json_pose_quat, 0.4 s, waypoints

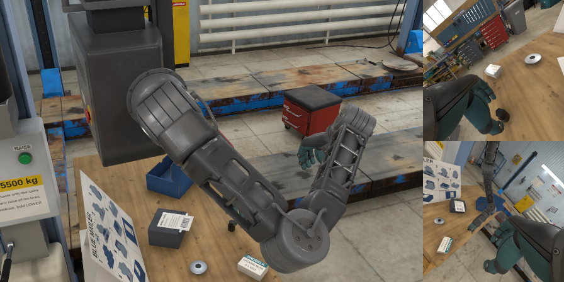R 463 -169 1238, 11 3 -99, -16 99 1, 43, tips 15 18 124, 21 75 125, 4 76 125, -13 76 122. L 361 111 883, -1 1 -100, -8 100 1, 51, tips 15 -14 124, 21 -80 125, 4 -80 126, -13 -80 122. Base. Camera -160 -922 1879, 34 79 -51, 92 -39 1
{"right": {"position": [0.463, -0.169, 1.238], "rotation": [0.057, -0.082, 0.995, 0.008], "gripper": 0.043, "thumb": [0.015, 0.018, 0.124], "index": [0.021, 0.075, 0.125], "middle": [0.004, 0.076, 0.125], "ring": [-0.013, 0.076, 0.122]}, "left": {"position": [0.361, 0.111, 0.883], "rotation": [0.004, 0.040, -0.999, -0.004], "gripper": 0.051, "thumb": [0.015, -0.014, 0.124], "index": [0.021, -0.080, 0.125], "middle": [0.004, -0.080, 0.126], "ring": [-0.013, -0.080, 0.122]}, "base": [0.000, 0.000, 0.000]}

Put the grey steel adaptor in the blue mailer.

{"right": {"position": [0.463, -0.168, 1.238], "index": [0.021, 0.076, 0.125]}, "left": {"position": [0.361, 0.112, 0.841], "rotation": [0.003, 0.040, -0.999, -0.005], "gripper": 0.041, "thumb": [0.015, -0.019, 0.124], "index": [0.021, -0.075, 0.125], "middle": [0.004, -0.074, 0.126], "ring": [-0.013, -0.075, 0.122]}}
